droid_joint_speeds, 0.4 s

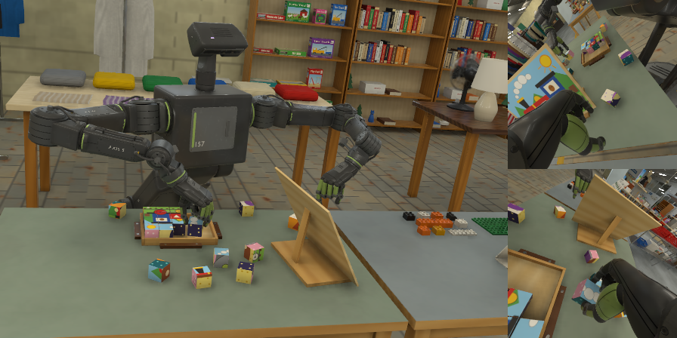R joints 102 73 -109 132 91 -45 3, 351 -176 102, -7 5 -100, 56 83 0, 22, tips 15 20 124, 15 72 125, 6 44 70, -10 41 63, -22 39 57. L joints 81 78 -83 108 122 -74 -70, 365 294 105, -1 0 -100, 9 100 0, 34, tips 15 -13 124, 15 -80 125, 6 -44 74, -10 -40 66, -21 -39 59. Torso joints 322. Base. Camera 1544 -841 742, -77 54 -33, 54 83 11

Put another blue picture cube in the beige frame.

[-0.14, -0.15, 0.19, -0.23, 0.88, -0.39, -1.65, 0.92, 0.000, 0.000, 0.000, 0.000, 0.000, 0.000, 0.000, 0.000, 0.000, 0.000, 0.000, 0.000, 0.000, 0.000, 0.000, 0.00, 0.00, 0.00, 0.00, 0.00, 0.00, 0.00, 0.65, 0.000, 0.000, 0.000, 0.000, 0.000, 0.000, 0.000, 0.000, 0.000, 0.000, 0.000, 0.000, 0.000, 0.000, 0.000, 0.000, 0.000, 0.000, 0.000]
